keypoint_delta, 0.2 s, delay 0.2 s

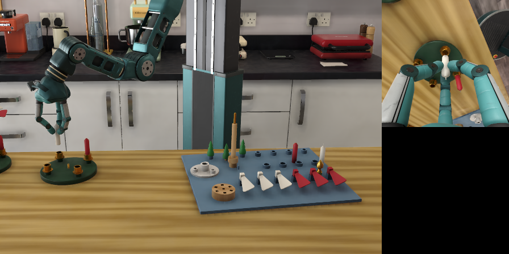R -397 481 1266, 0 100 0, 88 0 47, 9, tips 0 -12 151, 11 7 151, -11 6 151. Base. Camera 600, 0 35 94, 100 -1 0

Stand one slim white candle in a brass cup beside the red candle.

R500504500508499504493499496t500512493i484489490m517491490 B500500500
